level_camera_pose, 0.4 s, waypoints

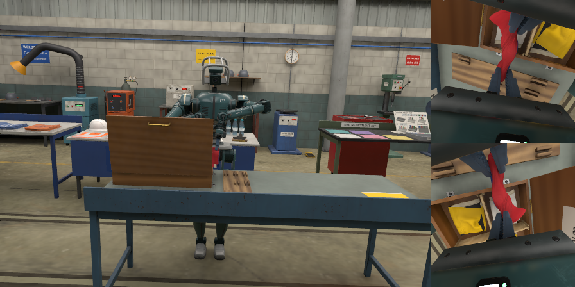R -68 455 2028, 13 96 -24, 0 -24 -97, 3. L 21 449 2024, -14 96 -26, 1 26 97, 12. Base. Camera 663, 1 20 98, 100 -3 0
R483614757513596476500476403003 L505612756486596474501526597012 B500500500

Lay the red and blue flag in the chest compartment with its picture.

R483614757513596476500476403005 L505612756486596474501526597009 B500437500
